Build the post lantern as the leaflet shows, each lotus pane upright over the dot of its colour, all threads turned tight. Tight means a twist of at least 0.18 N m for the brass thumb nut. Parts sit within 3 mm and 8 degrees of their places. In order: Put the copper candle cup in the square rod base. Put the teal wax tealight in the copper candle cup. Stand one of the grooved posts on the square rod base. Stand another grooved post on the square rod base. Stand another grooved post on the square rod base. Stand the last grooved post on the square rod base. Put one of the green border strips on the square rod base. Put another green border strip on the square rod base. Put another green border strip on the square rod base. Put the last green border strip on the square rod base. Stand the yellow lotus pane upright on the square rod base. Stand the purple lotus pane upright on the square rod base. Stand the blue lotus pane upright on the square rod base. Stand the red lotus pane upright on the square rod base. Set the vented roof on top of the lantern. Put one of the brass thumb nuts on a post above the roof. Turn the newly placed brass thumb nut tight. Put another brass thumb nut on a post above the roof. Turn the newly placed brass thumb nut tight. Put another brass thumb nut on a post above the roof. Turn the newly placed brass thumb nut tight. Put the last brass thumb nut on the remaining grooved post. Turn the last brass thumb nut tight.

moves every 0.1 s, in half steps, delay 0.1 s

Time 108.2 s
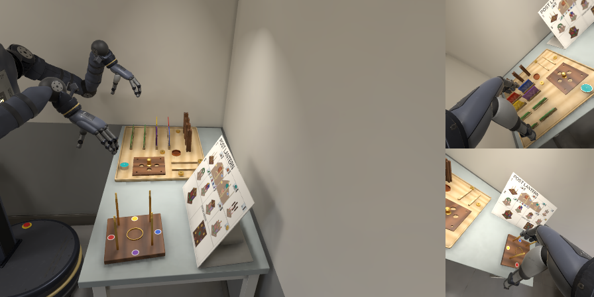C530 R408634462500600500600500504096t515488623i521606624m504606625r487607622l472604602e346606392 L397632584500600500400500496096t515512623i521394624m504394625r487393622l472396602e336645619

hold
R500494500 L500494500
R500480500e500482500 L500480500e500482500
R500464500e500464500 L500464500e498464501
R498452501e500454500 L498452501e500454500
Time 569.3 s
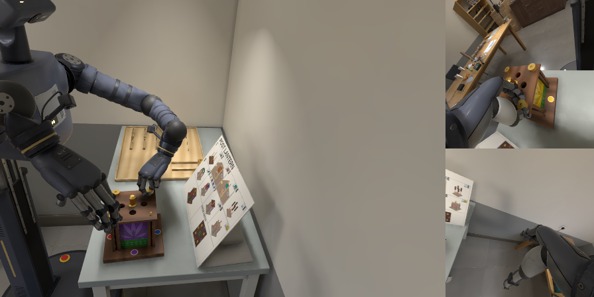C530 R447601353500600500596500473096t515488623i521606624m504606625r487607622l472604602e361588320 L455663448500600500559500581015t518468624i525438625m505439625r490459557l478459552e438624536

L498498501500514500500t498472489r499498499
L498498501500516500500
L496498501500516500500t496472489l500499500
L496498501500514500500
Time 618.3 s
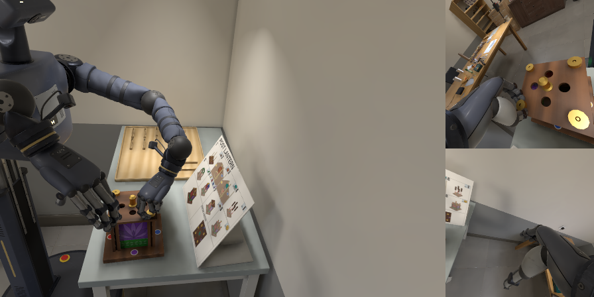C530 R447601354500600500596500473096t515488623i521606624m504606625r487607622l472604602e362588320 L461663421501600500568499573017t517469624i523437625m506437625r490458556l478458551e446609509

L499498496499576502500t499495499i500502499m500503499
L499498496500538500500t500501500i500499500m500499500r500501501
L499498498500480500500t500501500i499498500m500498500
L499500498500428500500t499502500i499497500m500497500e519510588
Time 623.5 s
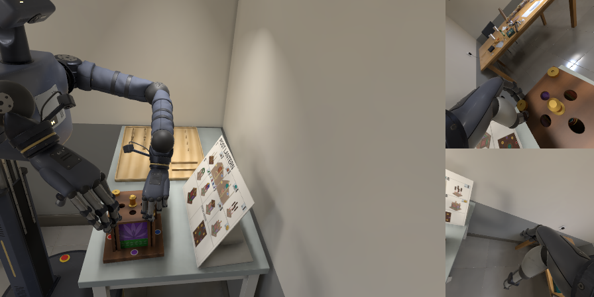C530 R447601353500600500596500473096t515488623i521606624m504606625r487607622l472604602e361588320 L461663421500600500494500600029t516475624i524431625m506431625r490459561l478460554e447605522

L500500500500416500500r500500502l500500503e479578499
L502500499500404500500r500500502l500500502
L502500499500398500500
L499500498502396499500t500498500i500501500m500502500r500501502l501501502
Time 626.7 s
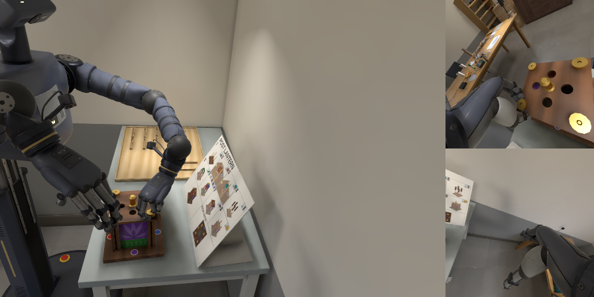C530 R447601354500600500596500473096t515488623i521606624m504606625r487607622l472604602e362588320 L462663421500600501548499588026t516473624i524432625m506432625r491459557l478459552e446609510

L498498499498420501500r499501506l501502503
L500500500498422501500t499502500l501501505e501486537
L498502501499424502500t499502500m500499500e494520524
L498500501499422502500r500500502l500500503e484562510
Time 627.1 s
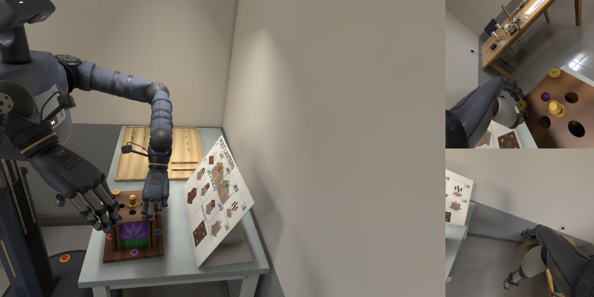C530 R447601353500600500596500473096t515488623i521606624m504606625r487607622l472604602e361588320 L461663421500600500490500599028t515475624i524431625m506431625r490460562l479461556e447606522

L500498500500412500500r500500502e477580491
L502500501502402499500r500500502l500500502
L501500498502396499500r500500502
L501500498502394499500t500497500i500503500m500504500r500500502
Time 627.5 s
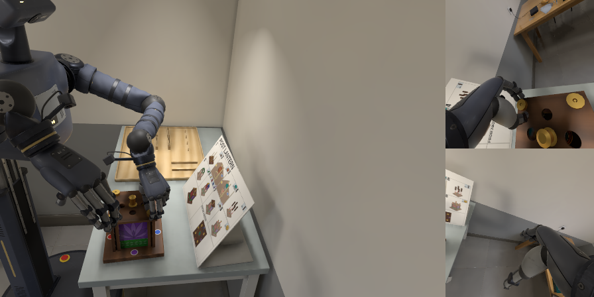C530 R447601354500600500596500473096t515488623i521606624m504606625r487607622l472604602e362588320 L461663421499600500437500578030t515476624i524431625m506431625r490460564l479461558e443619521

L499500498502394499500t500496500i500504500e491518416
L500500500502400499500m500504500e498486414
L501500502504430499500t500496500i500504500m500504500e502474437
L501500502504466499500t500501500i500501500m500501500
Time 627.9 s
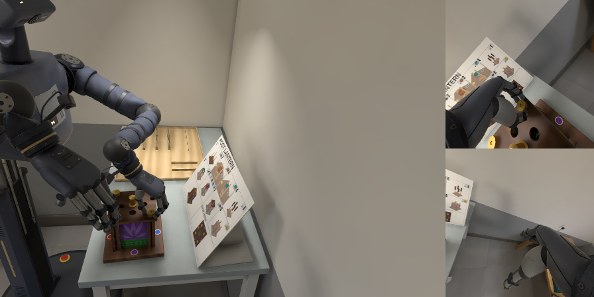C530 R447601353500600500596500473096t515488623i521606624m504606625r487607622l472604602e362588320 L461663420500600498400500506023t515473624i524435625m506435625r490460566l479461559e441622505

L501500502502488499500t500496499i500501500m500501499
L499500502t501490497i499503499m500504498r500500497l500500498
Lt502484495i499506498m500507497l501500497
L501500502t501485496r500500497
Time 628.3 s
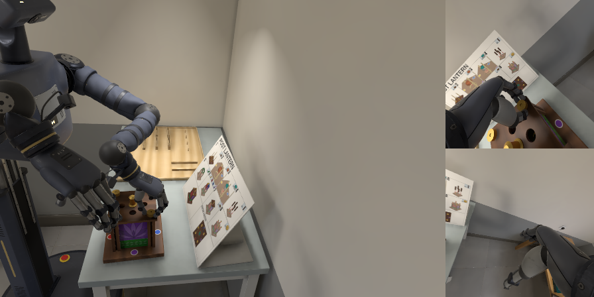C530 R447601353500600500596500473096t515488623i521606624m504606625r487607622l472604602e362588320 L461663421500600499400500497020t515471624i524436625m506436624r490460565l479461559e441620501

L501500502502506501500t500487497r500500497l501499498
L502500501501542502500t500490498i499504499m499505499r500500497l500500498
L502500501500580500500t500492498l500500498e517480572
L501500502500598500500t500492498i500502500m500503499r500500497l500500498
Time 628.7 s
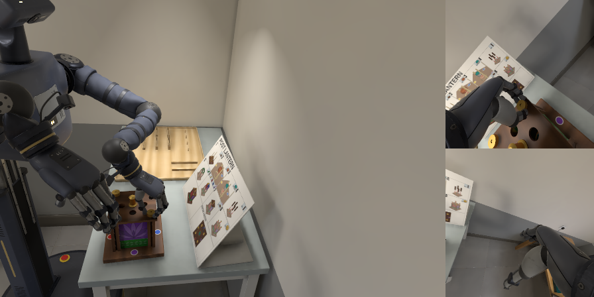C530 R447601353500600500596500473096t515488623i521606624m504606625r487607622l472604602e361588320 L461663420499600500402499518018t516470624i523437624m506437624r490460561l479460555e442619504

L501500502498600501500t499493498l500499498
L500500500498600501500t497493498m500502499r500499497l500499498e507474568
L500500500498598501500t496494498m500501500l500499498
L498500499498590501500e509458529
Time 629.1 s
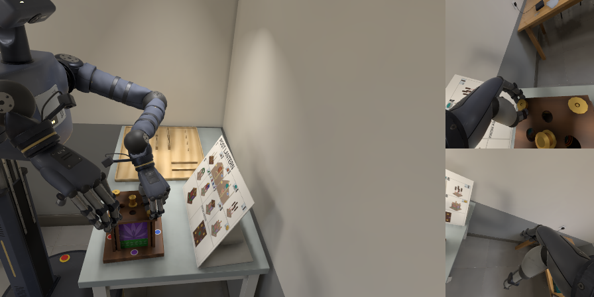C530 R447601354500600500596500473096t515488623i521606624m504606625r487607622l472604602e361588320 L461663421500600501432499574019t516470624i524436625m506437624r490460558l479459553e445614520

L498500499498582501500t497497499m501500500r500499499l500499499
L502498499498578501500t498496499i500502499m500503499r500498500
L504498501498578501500t497496499
L502500499498576501500
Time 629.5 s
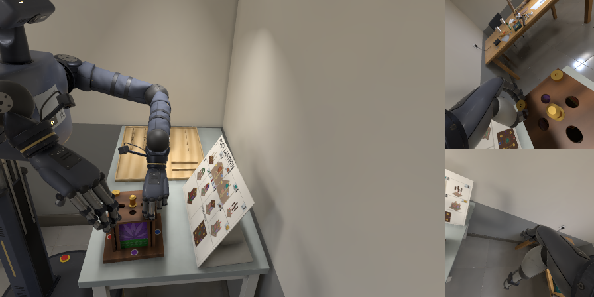C530 R447601353500600500596500473096t515488623i521606624m504606625r487607622l472604602e362588320 L461663421500600501489499599020t516471624i524437625m506436625r490458557l478458551e446608523

L499500498498554501500t500498500i500501500m500501500r500501500
L498500499498524501500t502501500m500498500
L498500501500506500500t501502500i500498500m501497500
Lt501503500i500497500m500496500
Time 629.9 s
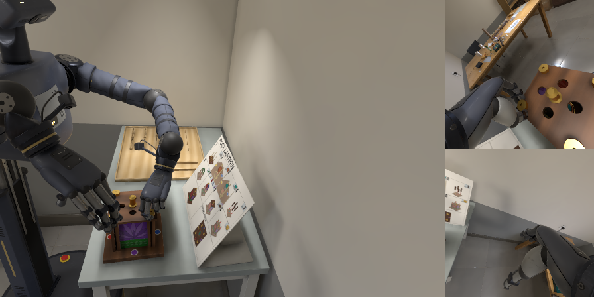C530 R447601353500600500596500473096t515488623i521606624m504606625r487607622l472604602e362588320 L461663421500600499528501596021t516472624i524436625m506436625r490458557l478458551e446611518

Lt501503500i500496500m500496500
Li500496500m500496500r500500501l500501501
Lt499501500r500501504l501502503
Lt499501500l500501502
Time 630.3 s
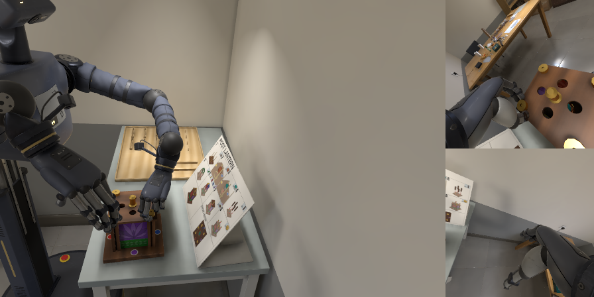C530 R447601353500600500596500473096t515488623i521606624m504606625r487607622l472604602e362588320 L461663421500600500528501596029t517475624i524432625m506431625r490459558l478459552e446611518

L498498501i500499500l501501505
Lt499501500r500500502
Lr500500502l500500503
Ll500500502
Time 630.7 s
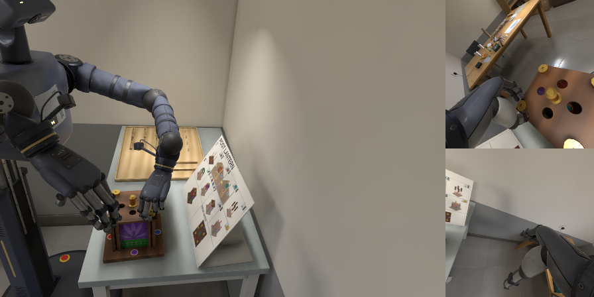C530 R447601353500600500596500473096t515488623i521606624m504606625r487607622l472604602e362588320 L461663421500600500528501596031t515476624i524431625m506430625r491460562l479460557e446611518

Lr500500502l500500502
hold
Lt500499500m500501500r499500503l500501501
Lt500496500i500504500m500504500
Lr500500502
Lt500496500m500504500
Lt500496500i500504500m500504500
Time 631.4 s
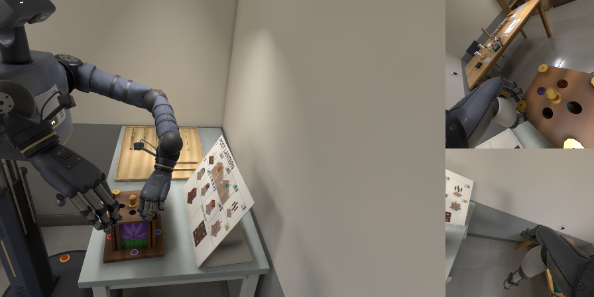C530 R447601353500600500596500473096t515488623i521606624m504606625r487607622l472604602e362588320 L461663421500600500528501596027t515474624i524432625m506433625r490460566l478461559e446611518

Lt500499500i500504500m500504500
L500500500t500502500i500504500m500504500
Li500504500m500499500
Li500504500
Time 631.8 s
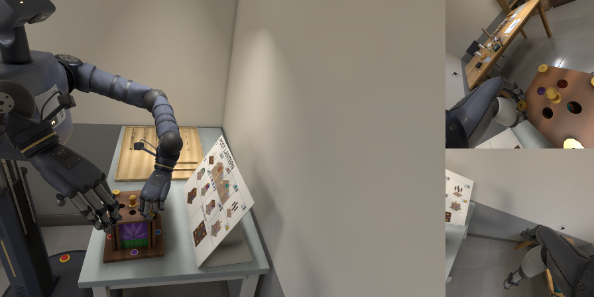C530 R447601353500600500596500473096t515488623i521606624m504606625r487607622l472604602e362588320 L461663421500600499528501596021t515473624i524438625m506437625r490460566l478461559e446611518

Lt500498500i499501500m500501500
Lt501487497i498504498m500507498r500500498l501499499
Lt501482495i498507497m499509497r500500497l501499497
L501500502500502500500t501486496
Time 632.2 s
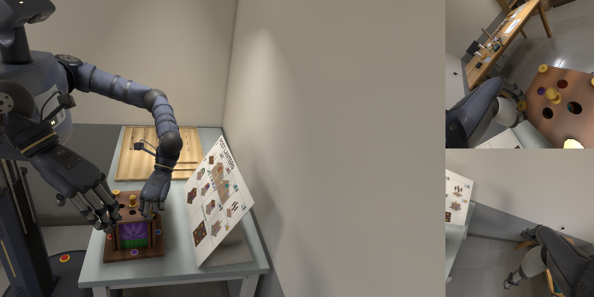C530 R447601353500600500596500473096t515488623i521606624m504606625r487607622l472604602e362588320 L461663421500600500528501596019t515472624i524439625m506437625r490460566l479461559e446611518

L502500501500516500500t501484495i499508497m499508496r500500497l501500497
L502500501502536499500t502482494i499510497m500510496r500500497l500500498
L502498499502548499500t501479493i498512496m500511495l500500498
L502498499500552500500t500476491i498513495m500512495r500500497l500500498
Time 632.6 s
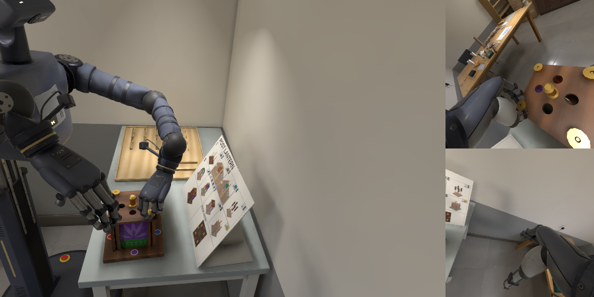C530 R447601353500600500596500473096t515488623i521606624m504606625r487607622l472604602e362588320 L461663421500600500544500590017t518470624i524439625m506438625r491460561l479460555e446612515

L501500502500552500500t498473489i497515494m500513494l500499498
L501498502500552500500r500500497l500499498e498488443
L500498500500554500500i497516494l500499498
L500498500500552500500t496474490r499499498
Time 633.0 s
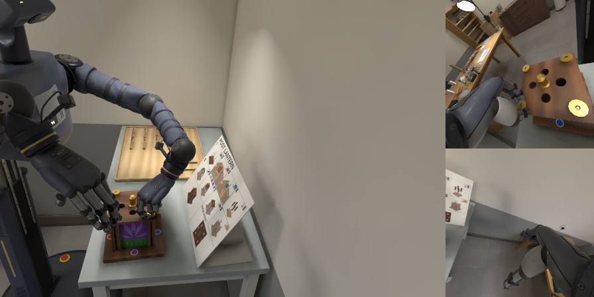C530 R447601353500600500596500473096t515488623i521606624m504606625r487607622l472604602e362588320 L461663421500600500575500566016t520469623i523438625m506439624r491460558l479459553e445611504

L501498502500538500500
Lt493474490m499511495l500499499
Lt492474489r500499499
hold
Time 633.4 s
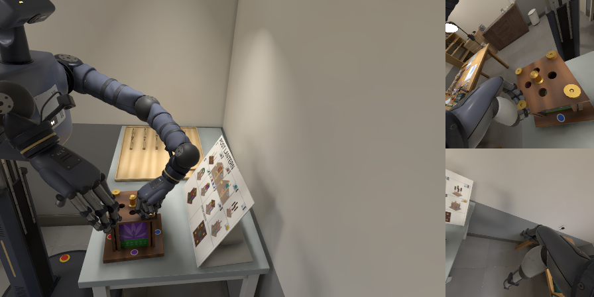C530 R447601353500600500596500473096t515488623i521606624m504606625r487607622l472604602e362588320 L461663421499600500587501548015t521469624i523438625m505440624r490459557l478459551e443610495

Lt497477492i499515495m500510496
Lt496489497i500507498m501505498
Lt500501500i499500500m501500500r500501500
Lt500502500i499498500m500498500
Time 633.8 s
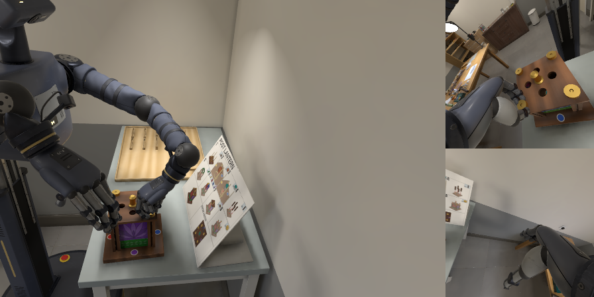C530 R447601353500600500596500473096t515488623i521606624m504606625r487607622l472604602e362588320 L461663421500600500587500549016t522470624i524438625m505440625r490458556l478458551e443610495

Lt499503500i499497500m500497500
Lt499504500i500497500m500497500
Lt497505500i500495500m500494500r500501502l500501501
Lt496504501i501496500m501493500r500501506l501502505
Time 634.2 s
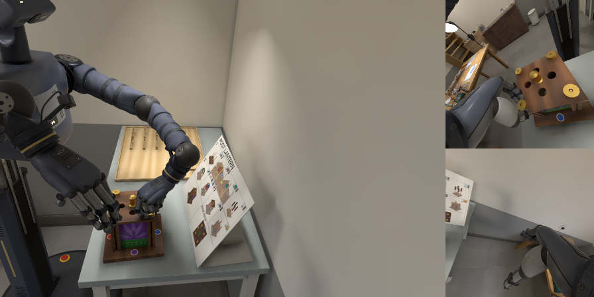C530 R447601353500600500596500473096t515488623i521606624m504606625r487607622l472604602e362588320 L461663421500600500588500548024t521473624i523434626m505436625r490459557l478458551e443610495

Lt495502500m501495500r500500505l500501504
Lt496501500r500500504l500501503
Lr500500502l500500502
L500500500502470499500r500500502
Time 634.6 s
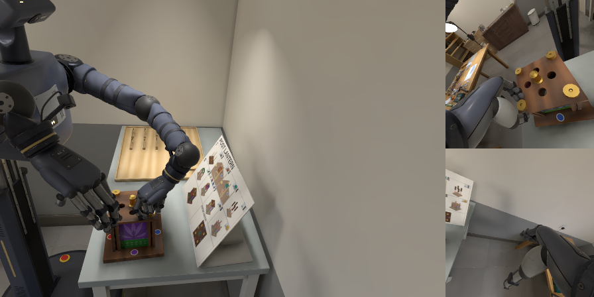C530 R447601353500600500596500473096t515488623i521606624m504606625r487607622l472604602e362588320 L461663421500600500588500548031t516476624i523430626m506430625r490460562l478460555e443610495

L500500500502426499500r500500502l500500502e514510585
L499500504499404498500r500500502
L499500504498400499500r500500502l500500502
L498498501496426501500
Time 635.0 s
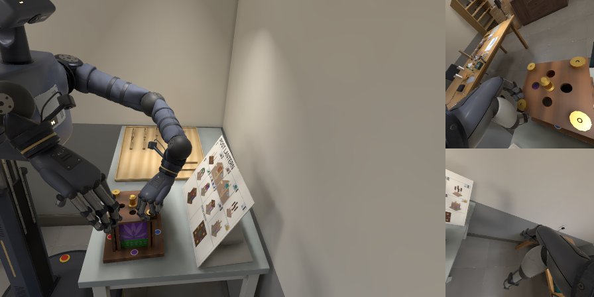C530 R447601353500600500596500473096t515488623i521606624m504606625r487607622l472604602e362588320 L462663421501600502559498581032t516476624i523430626m506430625r490460564l478460557e445611509

L498498499496466501500e502492531
Ll501501501
hold
hold
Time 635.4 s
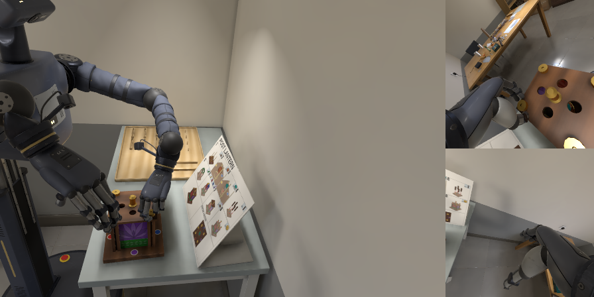C530 R447601353500600500596500473096t515488623i521606624m504606625r487607622l472604602e361587320 L461663421500600500528500596031t516476624i523430626m506430625r490460566l479461559e446610518

hold
hold
Li500502500
Lt499496501i500506500m500504501
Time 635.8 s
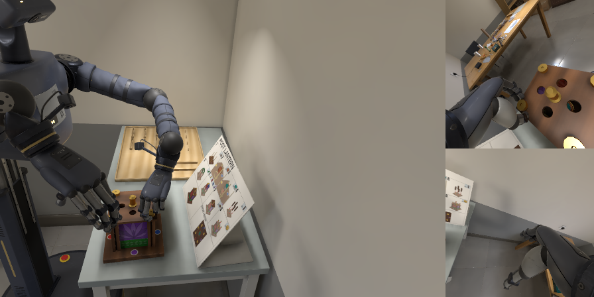C530 R447601353500600500596500473096t515488623i521606624m504606625r487607622l472604602e361588320 L461663421500600500528500596031t516476624i523430626m506430625r490460566l479461559e446610518

hold
Lt500496500i500506500m500505500
Lt500494500i500506500m500506500
Lt500494500i500501500m500506500
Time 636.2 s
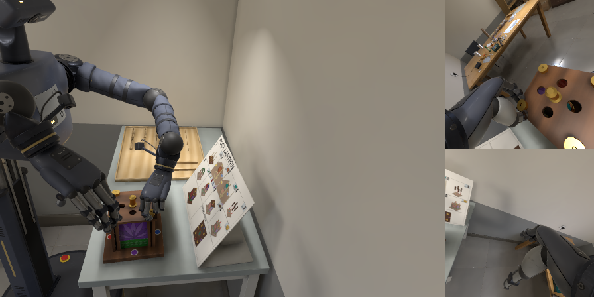C530 R447601353500600500596500473096t515488623i521606624m504606625r487607622l472604602e361588320 L461663421500600500529500596022t515472625i524436626m506434626r490460566l479461559e446610518

Lt500500499m500506500
Lt501492498i499507498m500503498
Lt502481494i498513496m499508496r500499498l500499498
Lt502476492i498515495m499510494r500500497l501500497
Lm499510496l501500497
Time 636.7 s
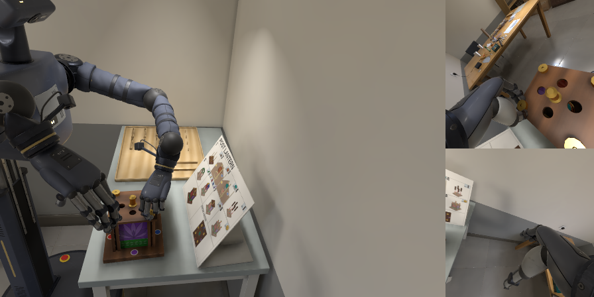C530 R447601353500600500596500473096t515488623i521606624m504606625r487607622l472604602e361588320 L461663421500600500529500596018t515471624i524438626m506438625r490460565l479461559e446610518

L501498502500504500500m500509496r500500497l501500498
L501496502502510499500r500500497l500500498
L500496500502512499500m500510496l500500498
L501496502500514500500t503475491i497516495m500511495r500500497l500500498
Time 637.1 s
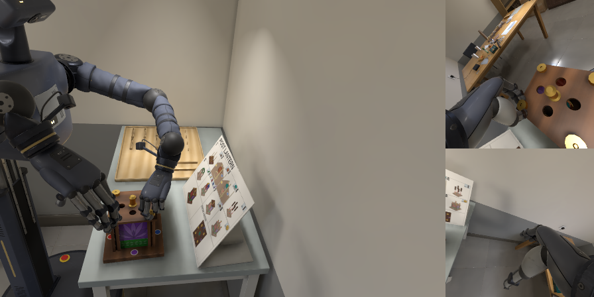C530 R447601353500600500596500473096t515488623i521606624m504606625r487607622l472604602e361588320 L461663421500600500532500595017t515469624i524438626m506438625r490460562l479461556e446610517

L501498502500514500500t503473490i497517494m500512495l500499498
L499498502500514500500r500499497l500499498
L499498502500514500500t502470488i496519493m499513494l500499498
L498498501500514500500
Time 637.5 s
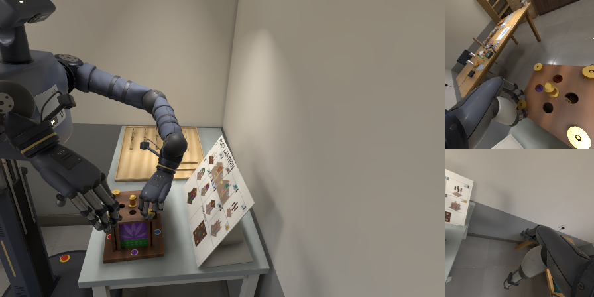C530 R447601353500600500596500473096t515488623i521606624m504606625r487607622l472604602e361588320 L461663421500600500542500591016t517469624i525438626m506439625r491460558l479460553e446611515

L498498501500514500500r499499499l500499499
L498498501500514500500l500499499
L500498500500514500500
L498498501500514500500t500471488r500499499
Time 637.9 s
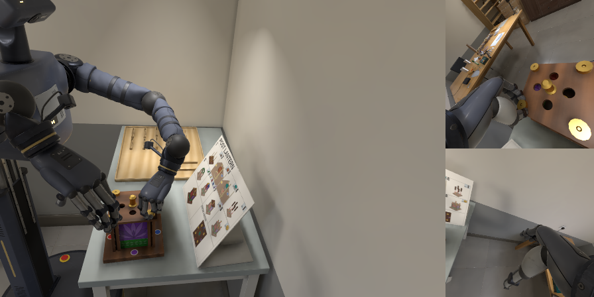C530 R447601353500600500596500473096t515488623i521606624m504606625r487607622l472604602e361588320 L461663421500600500551500586015t517468624i524438626m504440625r490459557l478459551e446611512

L498498501500514500500
L498498501500514500500
L498498501500516500500t498471487m501512494r500499499
L499498502500516500500
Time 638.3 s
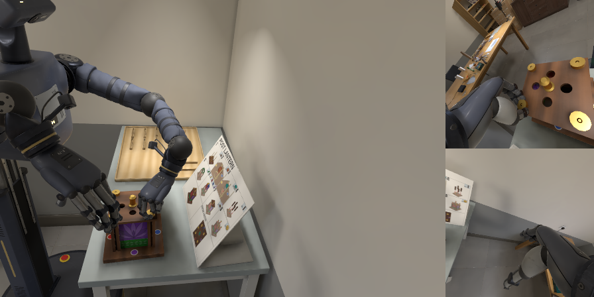C530 R447601353500600500596500473096t515488623i521606624m504606625r487607622l472604602e361588320 L461663421500600500560500580015t519468624i524438626m504440625r490458556l478458551e445611509

L499498502500514500500t496471487
L496498501500514500500
L496496501500516500500t494472488i497520492
L496496501500516500500
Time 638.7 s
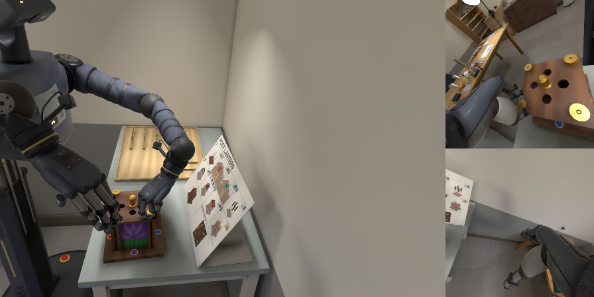C530 R447601353500600500596500473096t515488623i521606624m504606625r487607622l472604602e361588320 L462663421500600500568500573014t520468624i524437626m504440625r490457556l478458551e445611506

L496498501502516499500
L497498503502516499500t492472488
L497496503500514500500
L497496503500514500500
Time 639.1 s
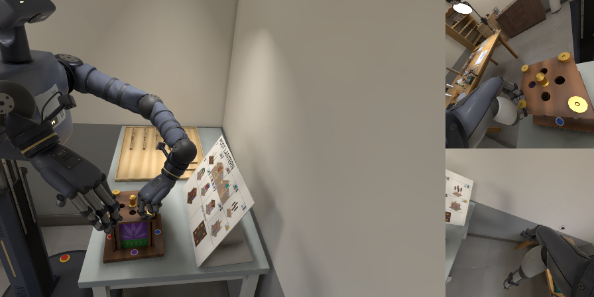C530 R447601353500600500596500473096t515488623i521606624m504606625r487607622l472604602e361588320 L462663421500600501574500567014t519468624i524438626m504440625r490457556l478458551e445611502

L497498503500512500500
Lt491472488m501511495
hold
Lt490472487
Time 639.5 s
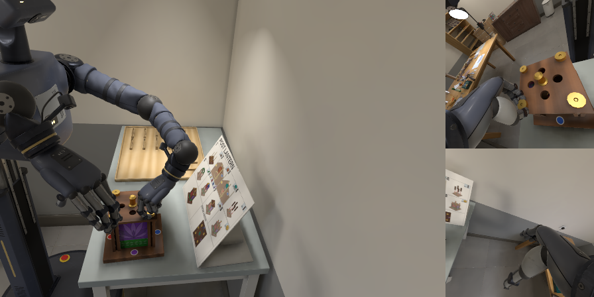C530 R447601353500600500596500473096t515488623i521606624m504606625r487607622l472604602e361588320 L462663421499600500579500562014t519468624i524438626m505440625r490457556l478458551e444611500

L499498502500500500500
hold
hold
hold
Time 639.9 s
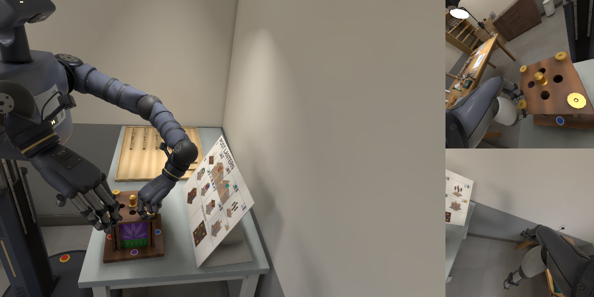C530 R447601353500600500596500473096t515488623i521606624m504606625r487607622l472604602e361588320 L462663421499600500578500563015t516469624i524438626m505440625r490457556l478458551e444611500

hold
L498500501500500500500
hold
hold
hold
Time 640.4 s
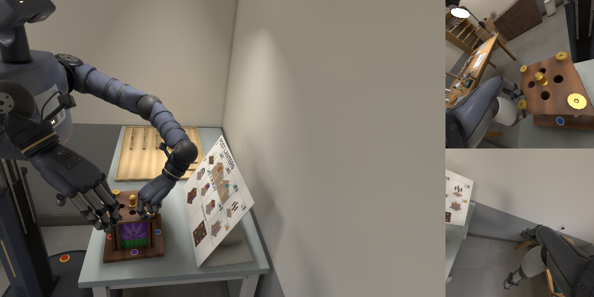C530 R447601353500600500596500473096t515488623i521606624m504606625r487607622l472604602e361587320 L462663421499600500577500563015t515469624i525438626m505440625r490457556l478458551e444611501

Lt496481494i498513496m501507497
Lt498495499i499503499m500502499
Lt500501500i500499500m500499500
Lt499502500i499497500m500497500
Lt499503500i500497500m500496500
Lt499504499i500494499m500494500r500500501l500500501
Lt499507499i500493499m501492500r500500503l500501504
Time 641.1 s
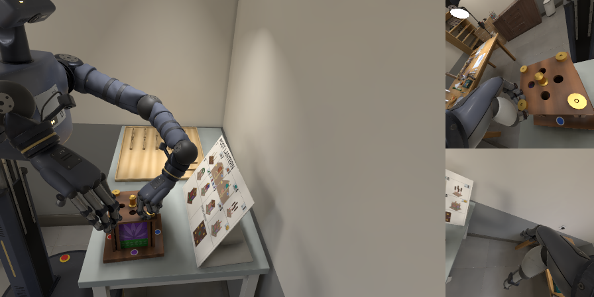C530 R447601353500600500596500473096t515488623i521606624m504606625r487607622l472604602e361588320 L461663421499600500578500563022t516472625i524435626m505437625r490457556l478458551e444611500

Lt499504500i499495500r500503505l500501503
Li499498500r500502506l501502505
Lm501499500r500501503l500501503
Lt500499500i500501500r500500502l500500503
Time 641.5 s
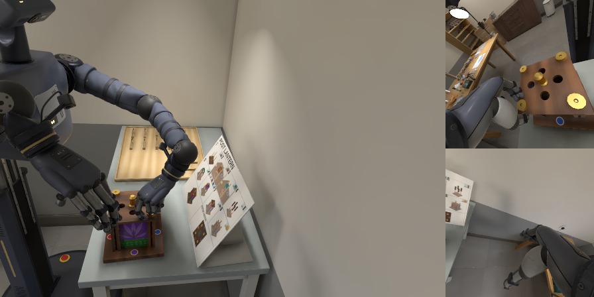C530 R447601353500600500596500473096t515488623i521606624m504606625r487607622l472604602e361588320 L461663421499600500578500563034t515478624i524429626m506429625r490460561l478460555e444611500

Lr500500502l500500502
Lr500501503
Lr500500502l501500501
Lr500500502l501500501
L501492502500502500500t500506500i500494500m500494500
